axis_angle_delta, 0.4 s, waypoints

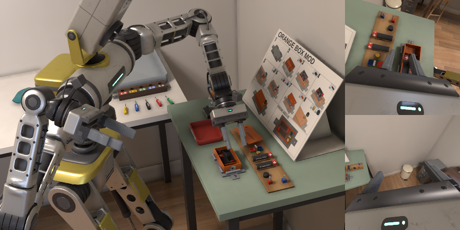R 309 -381 1252, 93 3 -37, 18 -90 39, 110. L 438 111 905, 38 -60 -70, -84 -54 0, 40. Base. Camera 772 -1229 1910, -32 78 -54, 94 32 -9

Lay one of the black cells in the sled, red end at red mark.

right position: 0.0 0.0 -0.1
left position: 6.7 1.7 -0.4; rotation: -0.87 -0.48 -0.01 1.5; gripper: 8.9
base: 0.0 0.0 0.0
